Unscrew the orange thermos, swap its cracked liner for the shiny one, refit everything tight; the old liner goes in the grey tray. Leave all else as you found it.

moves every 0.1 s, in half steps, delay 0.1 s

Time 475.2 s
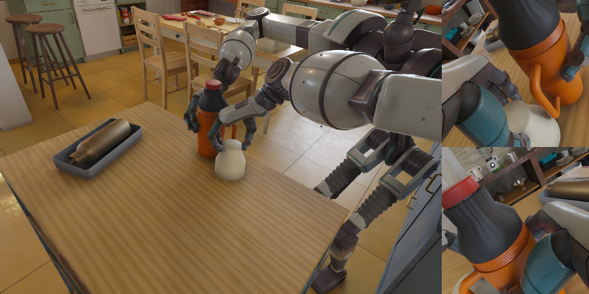C536 R500616439526550417405500470084t522507653i530610655m506612655e550572597 L518619415500600500600500499049t522477653i534407654m509407654e590535312

L499416502500478500500e506440519
L500400503500470500500e505426526
L500388503500462500500e504422535
L500386503498456499500e500420543
L499382502498448499500e496416555
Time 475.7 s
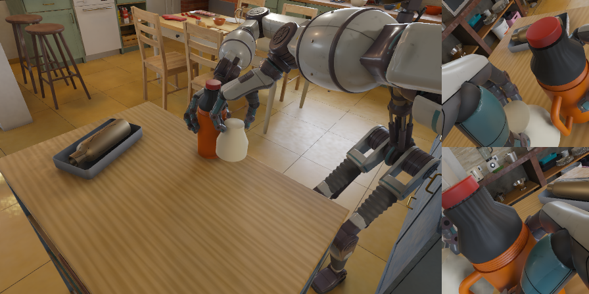C536 R500616439526550417405500470084t522507653i530610655m506612655e550571597 L518598415500600501597500523049t522477653i534407654m509407654e591521317

L500380503498438499500e495410566
L500378503498430499500e494408578
L499378504498422499500e491410588
L494382511498418499500e486418599
L487398520497416498500e474430611
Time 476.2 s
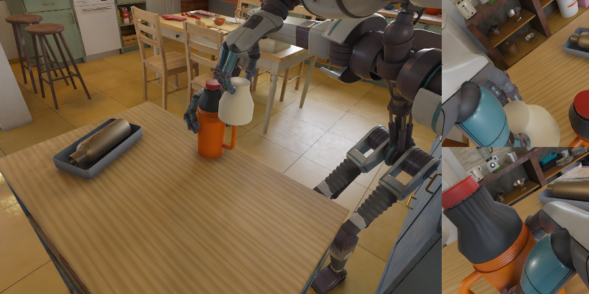C536 R500616439526550417405500470084t522507653i530610655m506612655e550572597 L518563415499600502563499578049t522477653i534407654m509407654e590494339

L472426541497414498500e455448629
L457452560496414499500e440468643
L448476576497416498500e439480654
L444492581498422499500e455476666
L450510573497432500500e469484652
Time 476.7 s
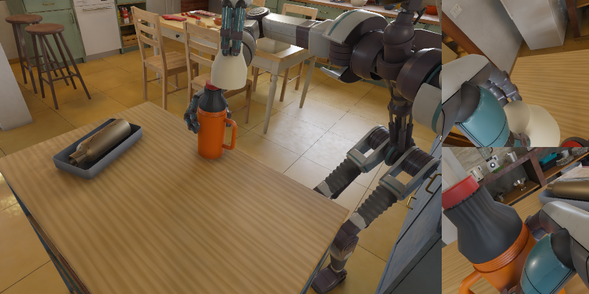C536 R500616439526550417405500470084t522507653i530610655m506612655e550571597 L510549426500600501497499600049t522477653i534407654m509407654e580486367

L462528557499448502500e469504614
L478548529499470502500e467526548
L491562506e465542494
L498568496e464550468
L500568497e465552466
